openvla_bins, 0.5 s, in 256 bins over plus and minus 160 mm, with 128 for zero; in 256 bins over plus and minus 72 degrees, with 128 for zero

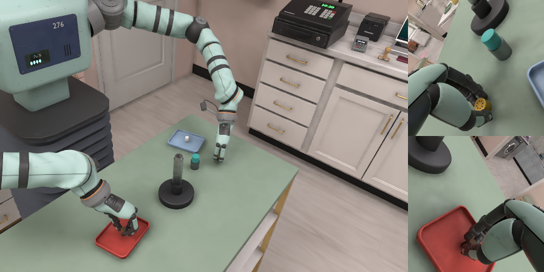R -191 220 734, -11 79 60, 97 21 -10, 6, tips 12 28 104, 18 45 106, 3 47 105. L 46 65 998, -10 79 60, 2 -61 80, 13, tips 12 -24 104, 21 -50 105, 5 -50 105. Base. Camera 664, 10 -79 -61

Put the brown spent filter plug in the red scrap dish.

131 110 114 130 130 127 55 128 121 129 128 138 128 128 136 129 127 113 118 128 126 127 78 128 135 129 128 120 128 128 121 129 128 128 128
